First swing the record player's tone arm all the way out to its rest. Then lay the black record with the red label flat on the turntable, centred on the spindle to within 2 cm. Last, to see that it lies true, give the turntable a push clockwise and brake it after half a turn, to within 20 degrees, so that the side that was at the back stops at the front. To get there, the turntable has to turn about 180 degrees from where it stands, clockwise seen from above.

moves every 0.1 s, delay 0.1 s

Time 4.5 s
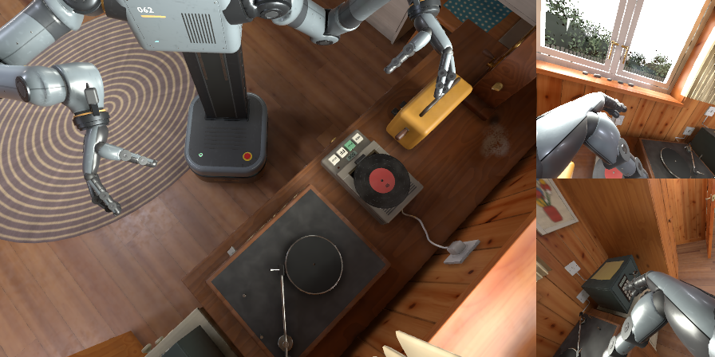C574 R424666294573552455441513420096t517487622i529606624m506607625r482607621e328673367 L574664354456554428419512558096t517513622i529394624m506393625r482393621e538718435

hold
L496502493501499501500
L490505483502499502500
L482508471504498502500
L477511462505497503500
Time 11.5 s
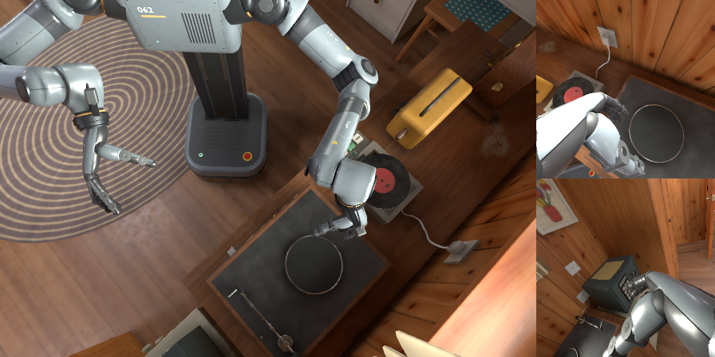C574 R424666294573552455441513420096t517487622i529606624m506607625r482607621e328673367 L536708278448579467419443491077t517501623i528408625m506408624r483408621e553690376

L541499532506498501500t500491501i500504500e522473533
L542500532507498501500t500483500i499511500m500505500r500503500
L542501532507498501500t500498500i500502500m500503500r500503500e512481527
L542503532506498501500t500497500i500504500r500504500e511478528
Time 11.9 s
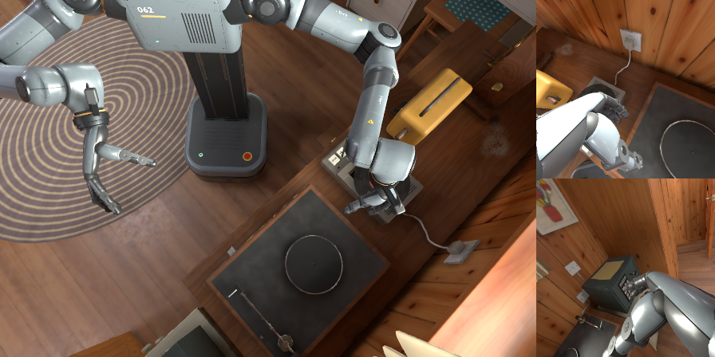C574 R424666294573552455441513420096t517487622i529606624m506607625r482607621e328673367 L554708293448580472420442483063t517491624i527413625m506411624r484411621e563679390

L541507531505497501500t500505500i500499500m500501500e508485526
L539513531505498501500i500501500m500502500r500502500
L538520529505499501500t500498500i500501500m500501500
L537525527504499500500t500500499m500502500r500501500
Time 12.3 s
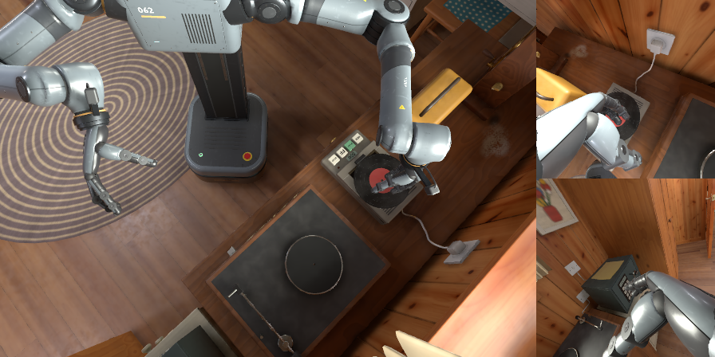C574 R424666294573552455441513420096t517487622i529606624m506607625r482607621e328673366 L572712307447581477422442476060t517491624i527415625m506414625r484414621e566673402

L535529527503498500500t500497500i500503500r500501500
L534531527503498500500t500501500i500501500m500502500r500502500
L533531526503499500500
L532530525503499500500t500501500m500501500
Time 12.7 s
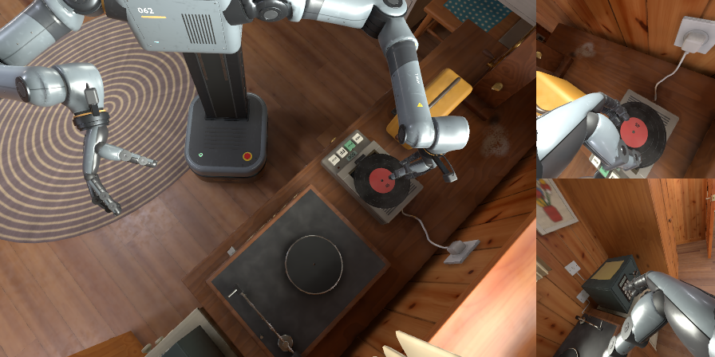C574 R424666294573552455441513420096t517487622i529606624m506607625r482607621e328673366 L588724319446582480424442471056t517489624i527417625m506415625r484415621e566676409

L528526521502499500500m500501500
L521520516502499500500
L511511509
L503503503
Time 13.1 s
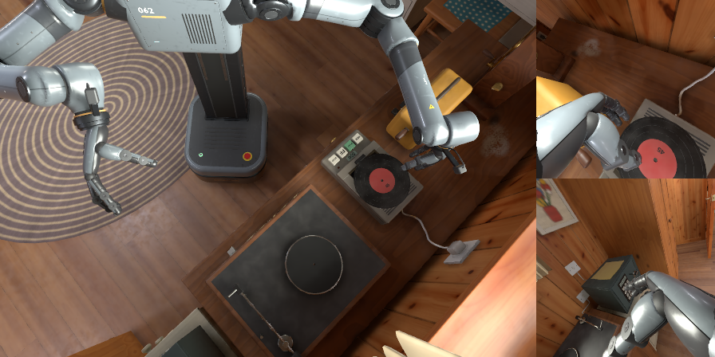C574 R424666294573552455441513420096t517487622i529606624m506607625r482607621e328673366 L600735329445582482425443468057t517490624i527417625m506416625r484416621e566679412

hold
hold
hold
hold
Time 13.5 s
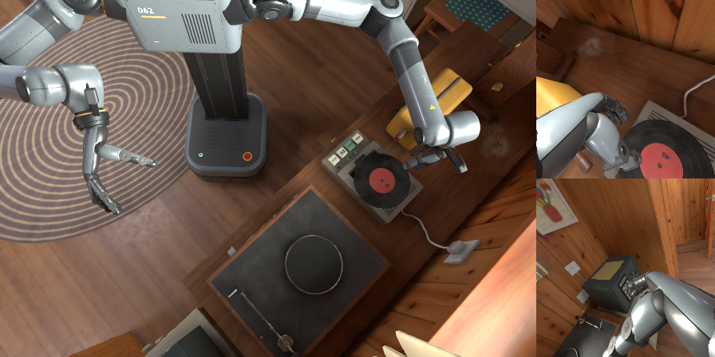C574 R424666294573552455441513420096t517487622i529606624m506607625r482607621e328673366 L601736330446582482424443468056t517490624i527417625m506417625r484416621e566679412

L500517499
L500532498
L501531498
L501523499
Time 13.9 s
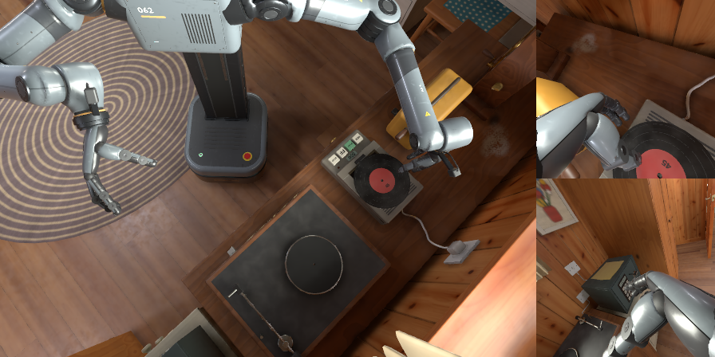C574 R424666294573552455441513420096t517487622i529606624m506607625r482607621e328673366 L601745329446582482424443468056t517490624i527417625m506417625r484416621e565682411

L500517500
L499513500
L500507500
Lt500498500
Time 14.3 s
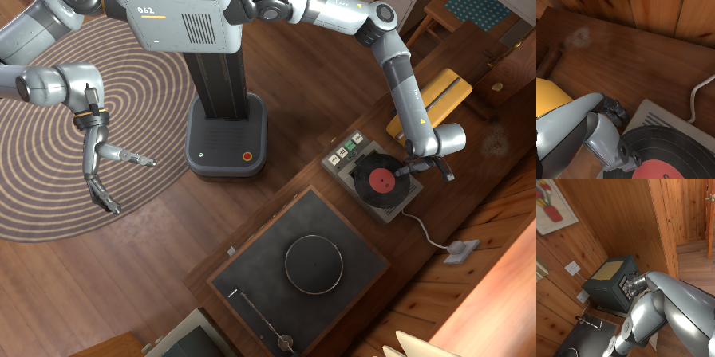C574 R424666294573552455441513420096t517487622i529606624m506607625r482607621e328673366 L601751329446582482424443468058t517492624i527417625m506417625r484416621e564686410

hold
Lt500496500
hold
L502503503t501495500
L505503505t501494500
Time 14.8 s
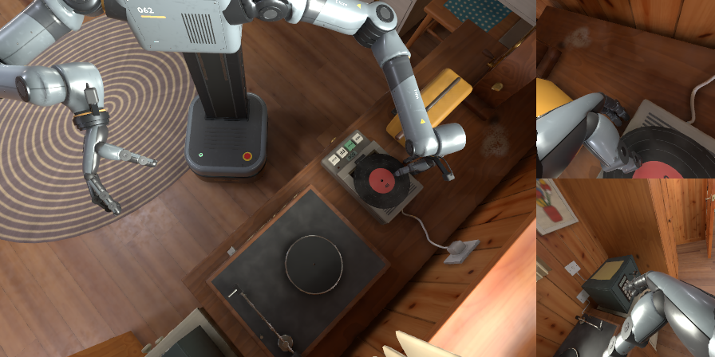C574 R424666294573552455441513420096t517487622i529606624m506607625r482607621e328673366 L601751329446582482424443468059t516492624i527417625m506417625r484416621e564686410

L509503507e501496501
L512503508t501492500
L513504509
R501500500 L512503508t500496500i500502500m500502500r500502500
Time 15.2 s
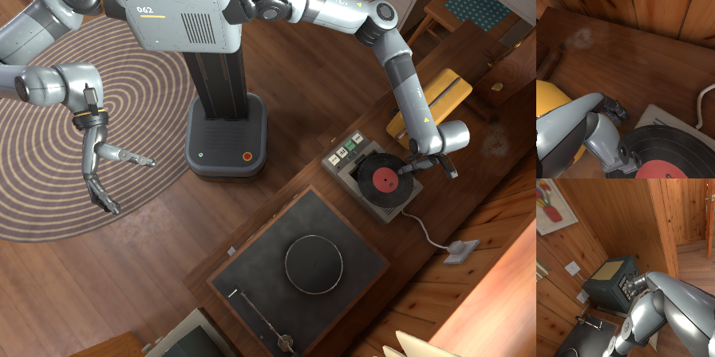C574 R424666294573552455441513420096t517487622i529606624m506607625r482607621e328673367 L604752331446582482425443468060t517493624i527417625m506417625r484416621e564685410

L510503507500500500500t500494500m500501500r501506500
L506502504499500502500t500491500i500504500m500502500
L502501502499500503500m500502500r500503500
L499500500499500503500t501490500i500504500m500503500r500503500
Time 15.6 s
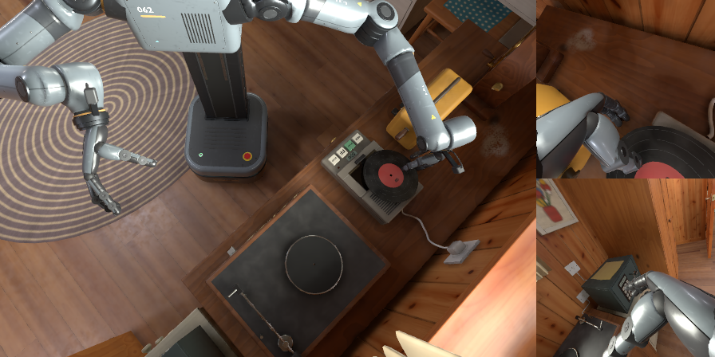C574 R424666294573552455441513420096t517487622i529606624m506607625r482607621e328673367 L608752334444581481426441469057t517492623i527419625m506418625r485421621e564685410

L498499500498500503500t501489499i500505499m500504499
L498499500498500503500r500504500
L498499500498500504500t500494500i500503500m500503500r500505500
L498499499498500504500t500495500i500502500m500503500r500505500
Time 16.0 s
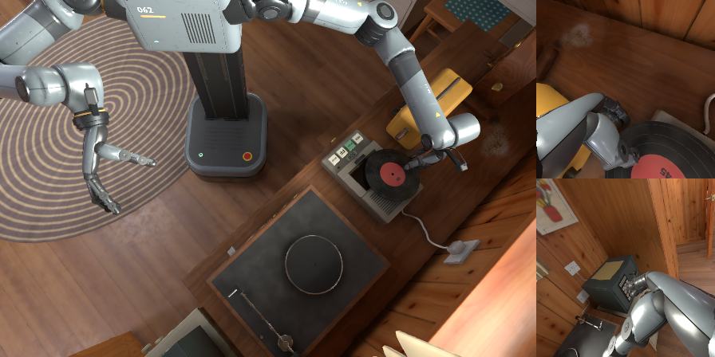C574 R424666294573552455441513420096t517487622i529606624m506607625r482607621e328673367 L608751333440577479429437471044t517483623i526424624m506422624r485424621e564685410

L498499499499500503500i500503500m500503500r500504500
L498499499499500504500t500496500i500503500m500504500r500503500
R500500500 L498498499498500504500t500496500i500503500r500503500
L498498499498500503500i500503500m500503500r500503500
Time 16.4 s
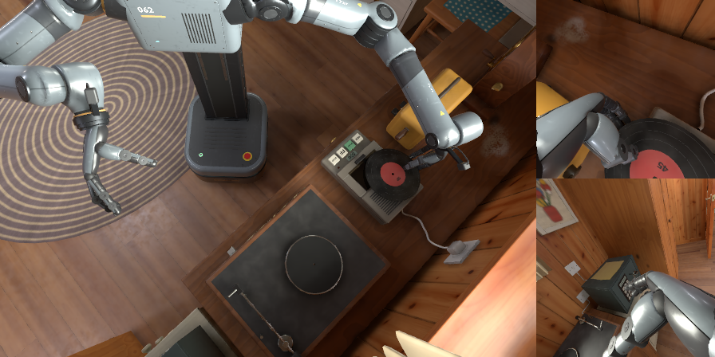C574 R424666294573552455441513420096t517487622i529606624m506607625r482607621e328673367 L607751333436573477433432472036t517479623i526427624m506425624r485429621e564686409

L498498500498500503500t500496500i500503500m500503500r500503500
L498498499498500504500i500503500m500503500r500503500
L498499499498500504500t500497499i500503500m500503500r500503500
L498498499498500504500t500496499i500504500m500503500r500503500
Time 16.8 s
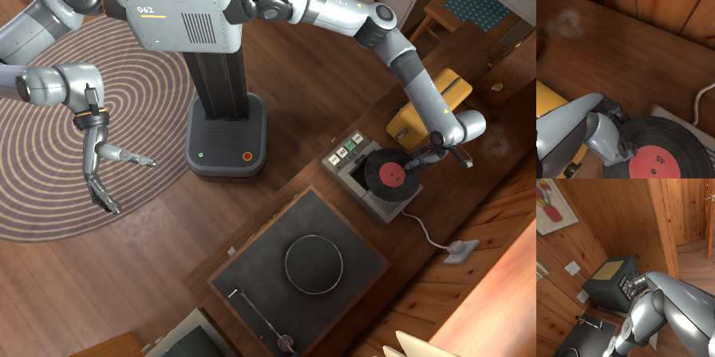C574 R424666294573552455441513420096t517487622i529606624m506607625r482607621e328673366 L606750333432568474437427474028t517475623i526431624m506429624r486433621e564686409

L498498500498500504500t500495499i500504500m500503500r500503500
L498498500498499504500t500495499i500504499m500503499
L498499500498499503500t500494499i500504499m500504499r500503500
L498499499499500502500t500501502i500502501m500503501r500504500
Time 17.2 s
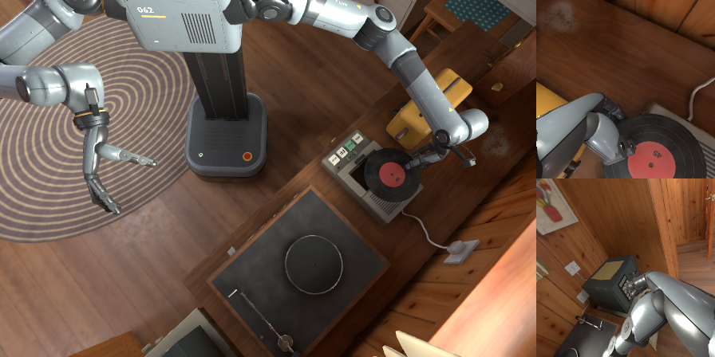C574 R424666294573552455441513420096t517487622i529606624m506607625r482607621e328673366 L605749332428563472441423476019t517470622i525435624m506433624r486436621e564687408

Lt500501502m500503501r500505500
L500499500t500501502i500502501m500503501r500505500
L500496501t500496500i500505500m500505500r500505500
L499491500t500495500i499506500m500505500r500505500
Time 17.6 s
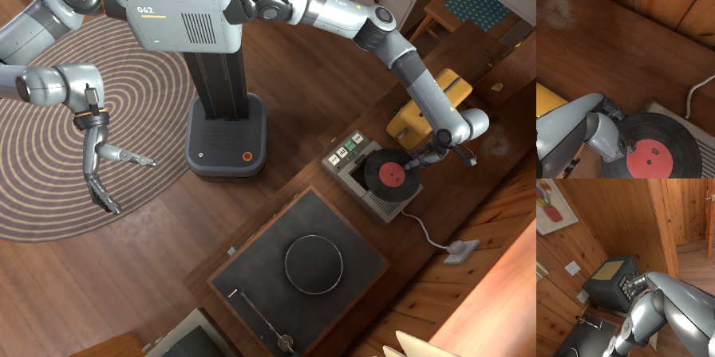C574 R424666294573552455441513420096t517487622i529606624m506607625r482607621e328673366 L604748332427562471443421477016t517470624i525438625m506436624r486441621e563687408

L498484499t500494500i499506500m500505500r500505500
L496476499t500495500i499506500m500505500r500505500
L493469498t500501500i500501500m500505500
L490465496m500505500
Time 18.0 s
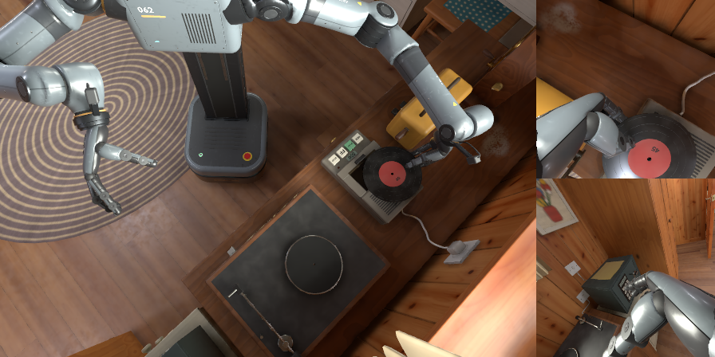C574 R424666294573552455441513420096t517487622i529606624m506607625r482607621e328673366 L603743332427562471443421477006t517466624i524443625m506442625r487446621e564685410

L485463494t500497499i500502499m500501500
L481463493t500491498i499506498m500500499e503486508
L481463494t501486496i499509497m500501498r500501499e503486506
L483462494t501486495i499509497r500502499e502488503
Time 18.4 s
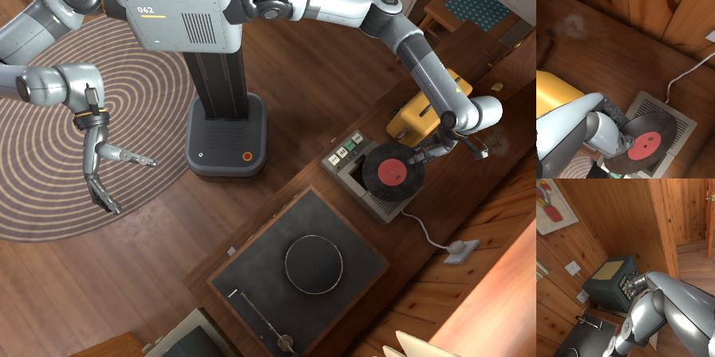C574 R424666294573552455441513420096t517487622i529606624m506607625r482607621e328673366 L598728329427562471442422477002t517465624i524445625m506446625r487449621e566679414

L486467495t502488496r500503499e502490500
L490474496r500502499
L495486498
Lr500502499
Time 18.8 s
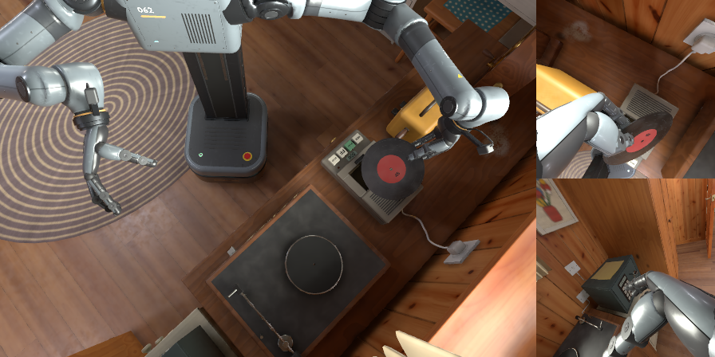C574 R424666294573552455441513420096t517487622i529606624m506607625r482607621e328673366 L591712327427562471442422477000t517461623i524447625m506446623r487449621e567675415

hold
L500500500
L498499498
L491496491500499500500
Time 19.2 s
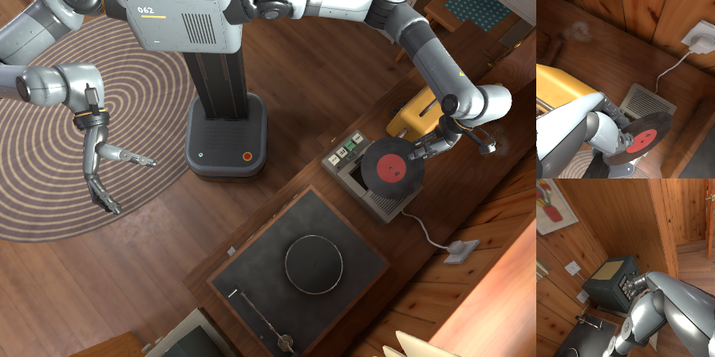C574 R424666294573552455441513420096t517487622i529606624m506607625r482607621e328673366 L591711327427562471443421477000t517461623i524447625m506447623r487449621e567674414

L482493481499498500500
L473490472499497500500
L467488466500496500500
L465489464500496500500
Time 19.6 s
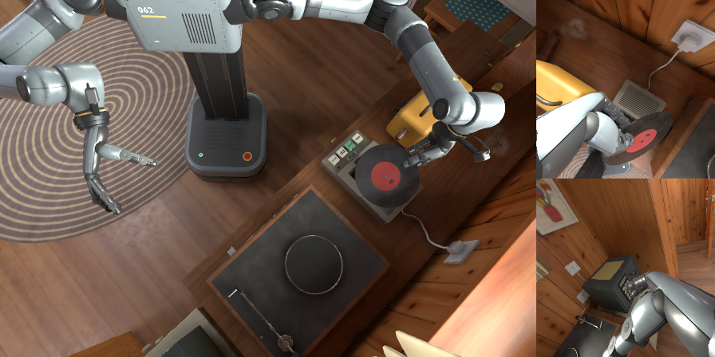C574 R424666294573552455441513420096t517487622i529606624m506607625r482607621e328673366 L583708319428562469443421476000t517461623i524447625m506447623r487449621e567673411

L464491463500496501500
L464493463500496501500
L465496463499496500500
L465499463499496500500
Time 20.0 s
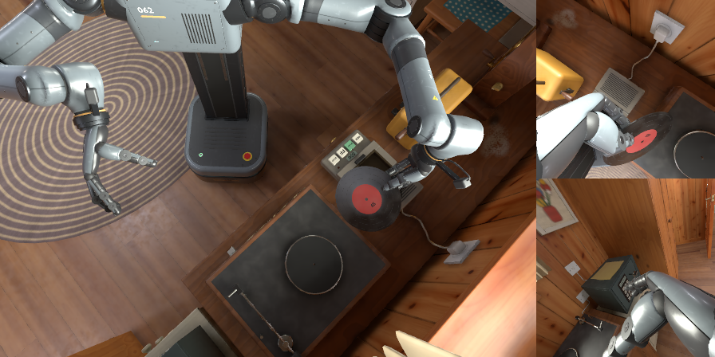C574 R424666294573552455441513420096t517487622i529606624m506607625r482607621e328673366 L568704302429562465445421472000t517461623i524447625m506447623r487449621e566670400

L464501463499497500500
L464501462499497500500
L464501462500496501500
L464501463500496501500
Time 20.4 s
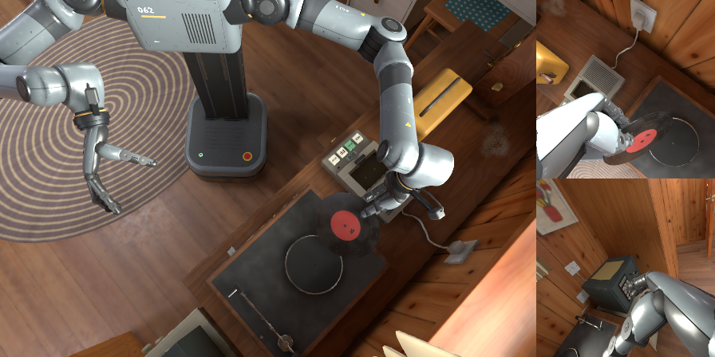C574 R424666294573552455441513420096t517487622i529606624m506607625r482607621e328673366 L552704285432562461446421470000t517461623i524447625m506447623r487449621e562674385

L465502464499496500500
L471508470499497500500
L479516479499498500500
L493524492
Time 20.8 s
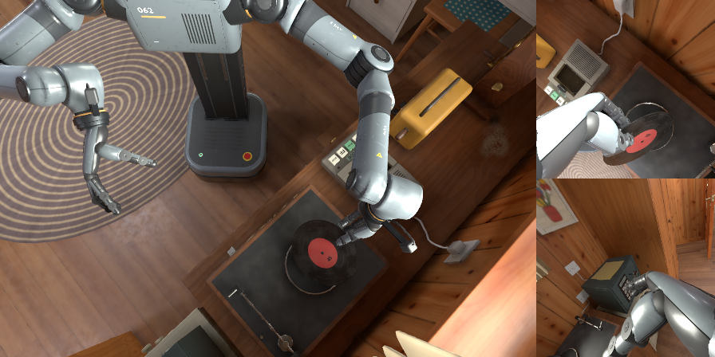C574 R424666294573552455441513420096t517487622i529606624m506607625r482607621e328673366 L538706269433562458448421467000t517461623i524447625m506447623r487449621e554678370

L505528502
L512530508
L515529510
L513528509
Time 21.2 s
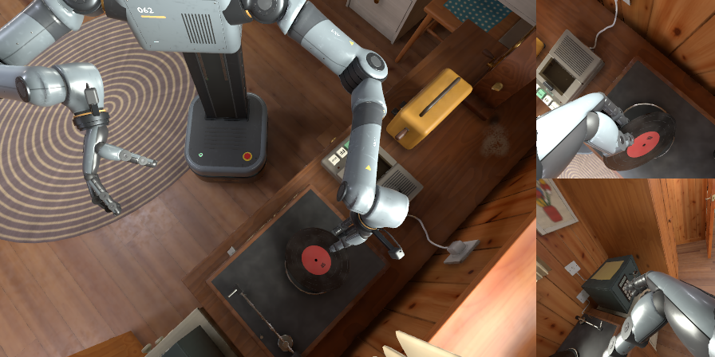C574 R424666294573552455441513420096t517487622i529606624m506607625r482607621e328673366 L538718268434561457448421467000t517461623i524447625m506447623r487449621e553682371

R499500500 L510527506
L506524504
L504520503
L503516502501499499500
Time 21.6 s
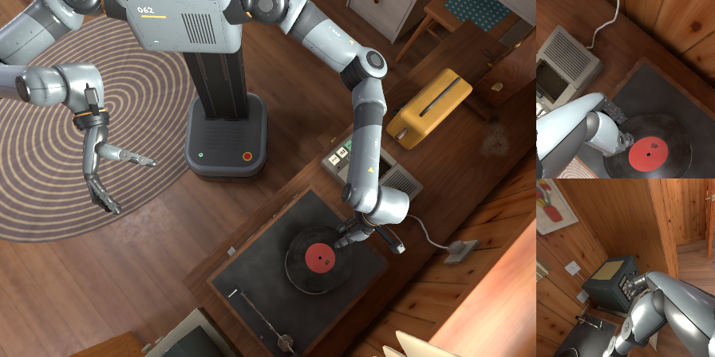C574 R424666294573552455441513420096t517487622i529606624m506607625r482607621e328673366 L542729271433561457449421467000t517461623i524446625m506446623r487448621e554686375

L502513502t501491497i499507497m500501500r500503499
L501508501501500499500t500496499i500503499r500501499
Lt500499500i500499500m500499500r500500499
L499502500t501500500m500498500r500499499
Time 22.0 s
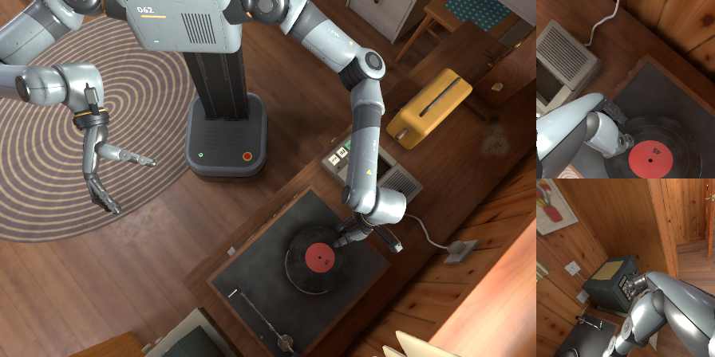C574 R424666294573552455441513420096t517487622i529606624m506607625r482607621e328673366 L543734272434561456449421467001t516463623i524446625m506446624r487446622e554688376

Lt501498500i500501500m500499500r500501500
L498500499t501499499i500501499r500501500
L498500499500500500500t501500499i500500499m500498500r500499500
Lt501506499i501491499m500491500r499490499
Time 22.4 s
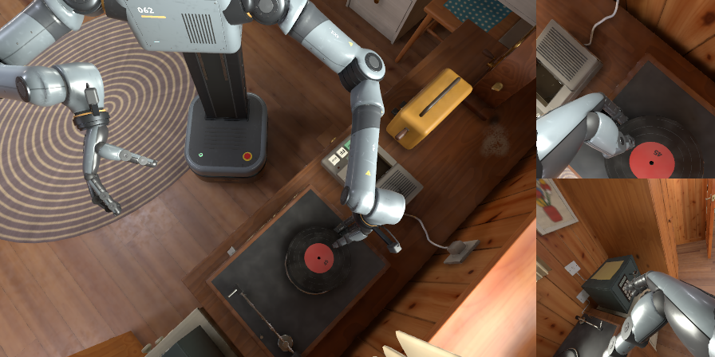C574 R424666294573552455441513420096t517487622i529606624m506607625r482607621e328673366 L543735272434562457449421466005t516465624i524443625m506445624r487445622e554688375

Lt500502499i501494499m500497500r499491500
L504500503t500507500i501491500m500494501r499490499
L509500506t500503500i500496500m500496500r500496499
L512499508t500503501i500498501m500496501
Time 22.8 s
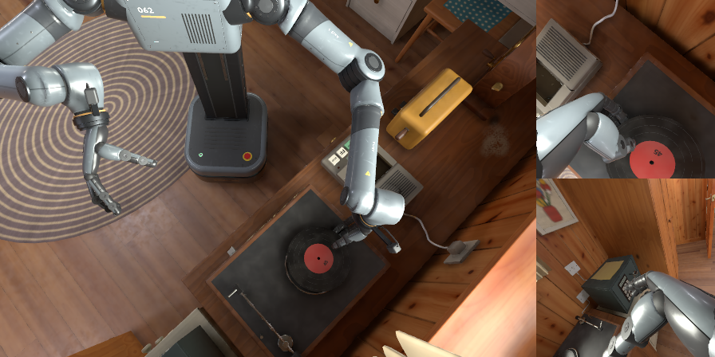C574 R424666294573552455441513420096t517487622i529606624m506607625r482607621e328673366 L543735272434561457449421466014t517469623i525437624m506439624r486436622e554688376

L513500508m500498500
L511500507i500501500r500501500
L508500505
L504500503
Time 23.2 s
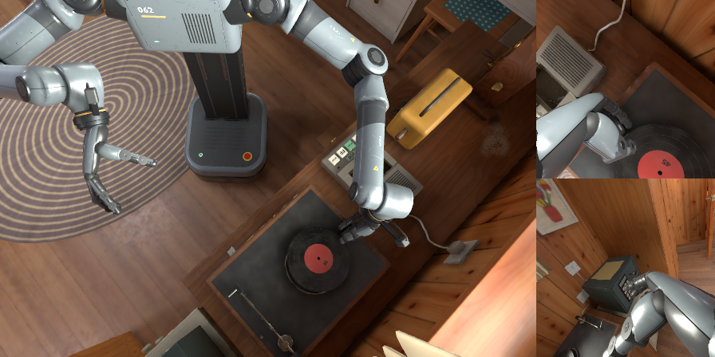C574 R424666294573552455441513420096t517487622i529606624m506607625r482607621e328673366 L548735275434561457449421466020t517472624i525435625m506435624r486434621e556687379

hold
hold
hold
hold
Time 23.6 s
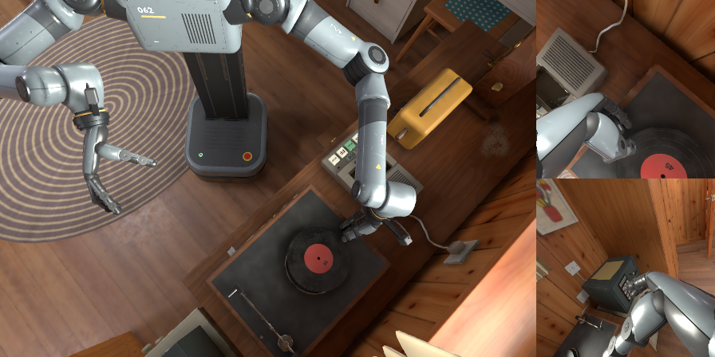C574 R424666294573552455441513420096t517487622i529606624m506607625r482607621e328673366 L549735276434561457449421466020t517472624i525435624m506435624r486435621e556687380

hold
hold
L500499501500499500500
L497499503500495499500
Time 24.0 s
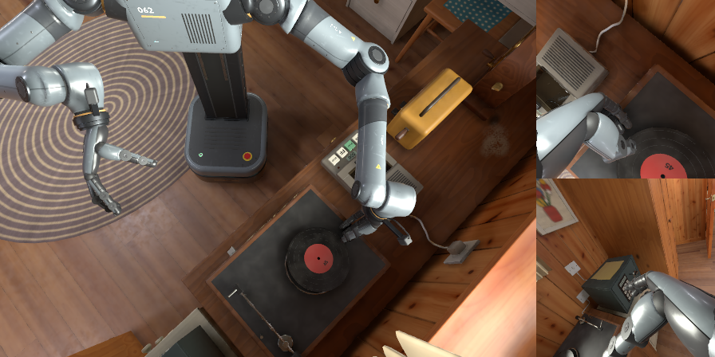C574 R424666294573552455441513420096t517487622i529606624m506607625r482607621e328673366 L550735276434561457449421466020t517472624i525435624m506435624r486435621e556687379

L493499505501491499500e505497508
L490498507502487499500
L488498508502484498500
L489498507502484498500
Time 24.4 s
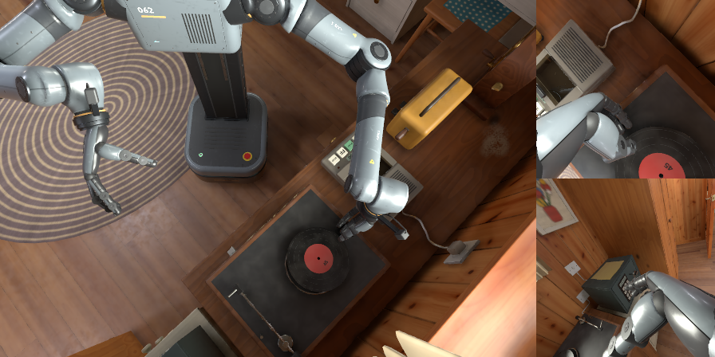C574 R424666294573552455441513420096t517487622i529606624m506607625r482607621e328673366 L547735278441563450452422459020t517472624i525435624m506435624r486435621e558686383

L490498504501487499500
L492499499501493499500
L493499496
L495499494
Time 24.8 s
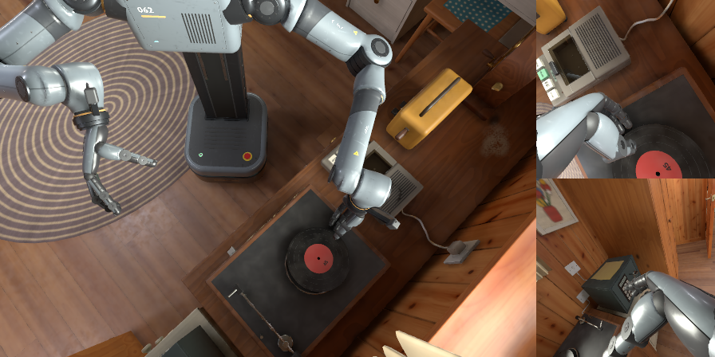C574 R424666294573552455441513420096t517487622i529606624m506607625r482607621e328673366 L543734279453566441459425449020t517472624i525435624m506435624r486435621e559687385

L495499494
L495499494
L495499494
L496499495
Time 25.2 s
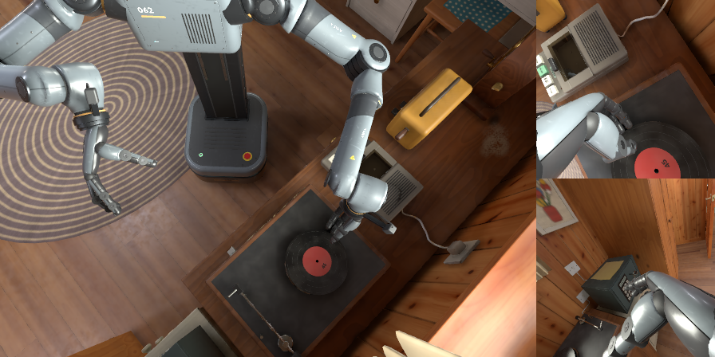C574 R424666294573552455441513420096t517487622i529606624m506607625r482607621e328673366 L541734276453566441459425448020t517472624i525435624m506435624r486435621e557687382

L497499496
hold
hold
hold
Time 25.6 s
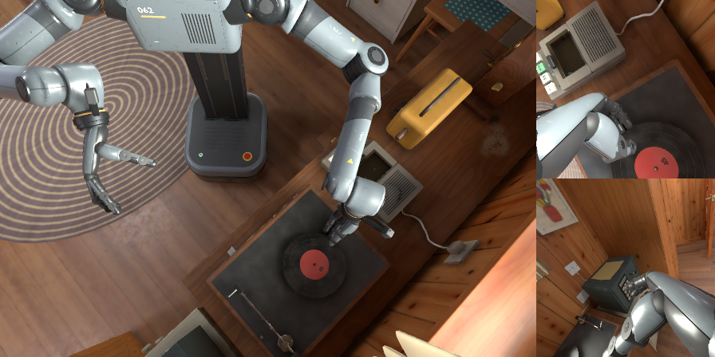C574 R424666294573552455441513420096t517487622i529606624m506607625r482607621e328673366 L540734275453566441459425448020t517472624i525435624m506435624r486435621e556688380

L504500504
L507499507499501500500
L505493506498504498500
L501487503497508495500
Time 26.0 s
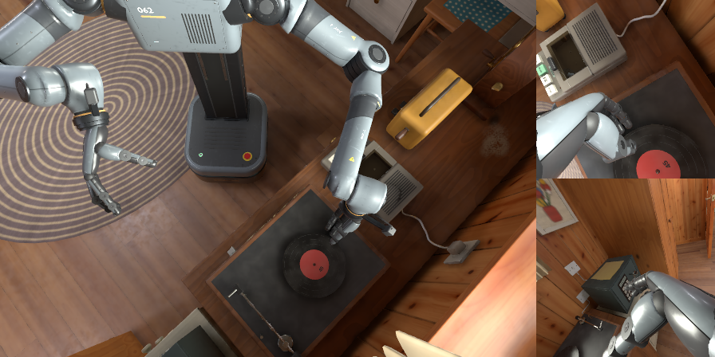C574 R424666294573552455441513420096t517487622i529606624m506607625r482607621e328673366 L541733276453566441459425449020t517472624i525435624m506435624r486435621e557687382

L493488498496511493500
L484490493495514491500
L477493490495515490500
L474495488495515490500
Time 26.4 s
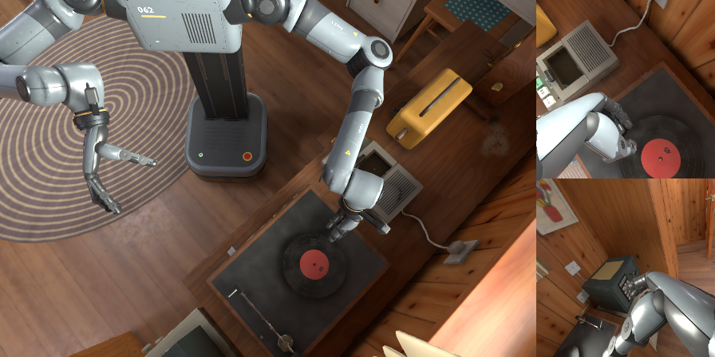C574 R424666294573552455441513420096t517487622i529606624m506607625r482607621e328673366 L538729276450567445444427461020t517472624i525435624m506435624r486435621e558685382

L474496488494515491500
L474496488494515491500
L473496488494515491500
L474496488494515491500
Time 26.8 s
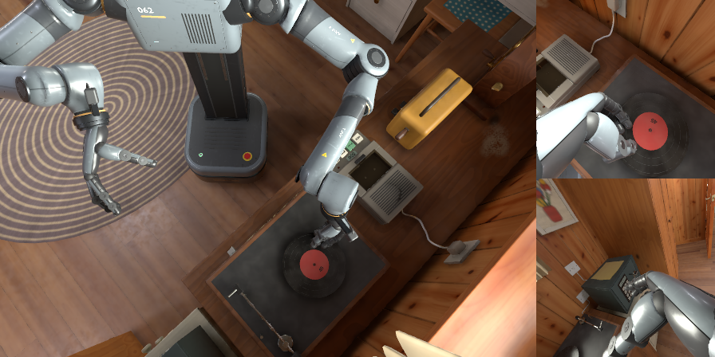C574 R424666294573552455441513420096t517487622i529606624m506607625r482607621e328673366 L527727271448571452427434482020t517472624i525435624m506435624r486435621e555686377

L476499490495514491500
L480502492496512493500
L488508495497506496500e497501496
L496513498
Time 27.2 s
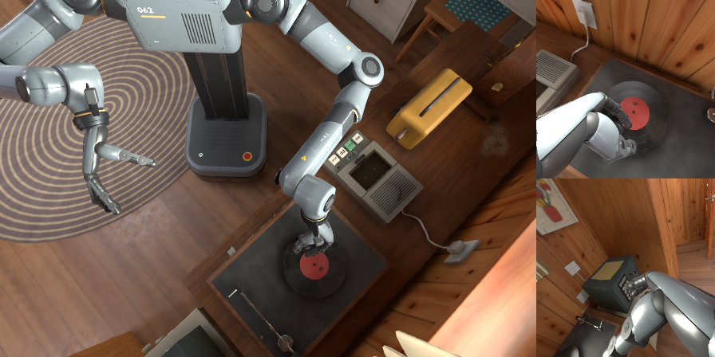C574 R424666294573552455441513420096t517487622i529606624m506607625r482607621e328673366 L517727266448574457417444504020t517472624i525435624m506435624r486435621e552687372

L500513500500500500500
L500510501
L500507501r500498501
Lr500495502
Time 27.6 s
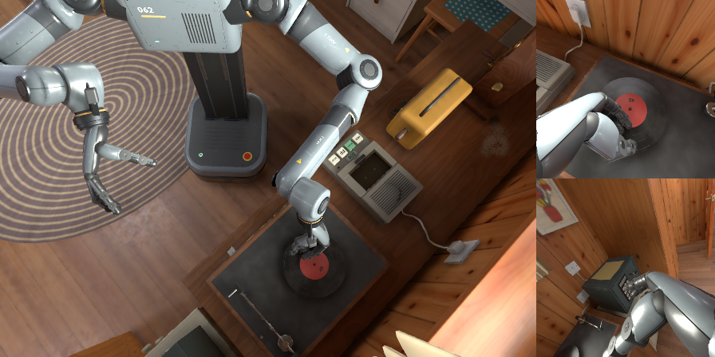C574 R424666294573552455441513420096t517487622i529606624m506607625r482607621e328673366 L515731265448574457416445506020t517472624i525435624m506435624r486438620e552688372

hold
Lr499493502
Lr499492502
Lr499491502
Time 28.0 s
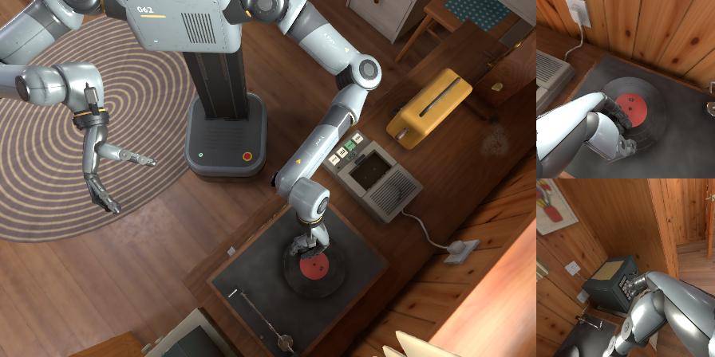C574 R424666294573552455441513420096t517487622i529606624m506607625r482607621e328673366 L515731265449575457416446506020t517472624i525435624m506435624r486439620e551688372

L503505501r499490503
L514504505r499489503
L528503508r499489503
L541502501r499488503
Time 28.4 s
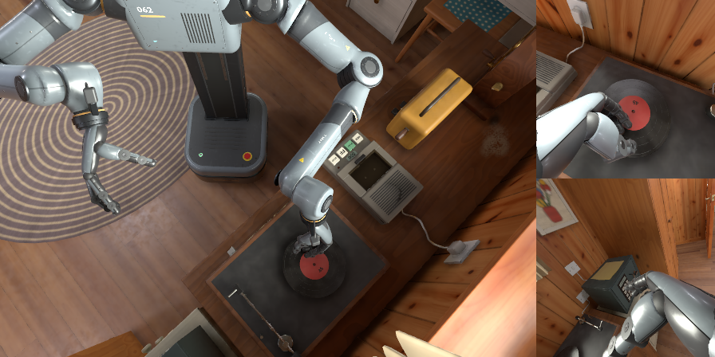C574 R424666294573551455441513420096t517487622i529606624m506607625r482607621e328673367 L519731267449575458416446505020t517472624i525435624m506435624r486438620e553688373

L548500489r499488503
L542492474
L531485465
L518486470r500499500
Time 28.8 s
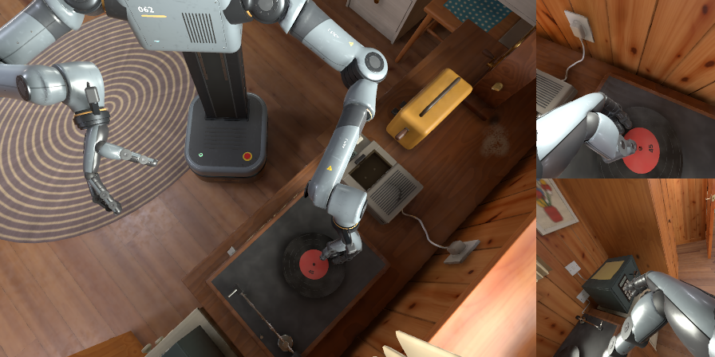C574 R424666294573552455441513420096t517487622i529606624m506607625r482607621e328673366 L537728260448574458417445505020t517472624i525435624m506435624r485427623e554685374

L507492483r501507498
L501498498r501508498
L500504506
L500513505e503502505
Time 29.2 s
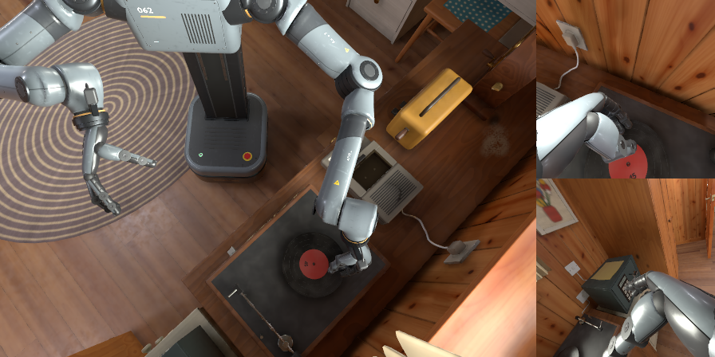C574 R424666294573552455441513420096t517487622i529606624m506607625r482607621e328673366 L540726254448574458417445505020t517472624i525435624m506435624r486433621e550684367

L500519502r500501500
L500514500
L500504500
L499495501
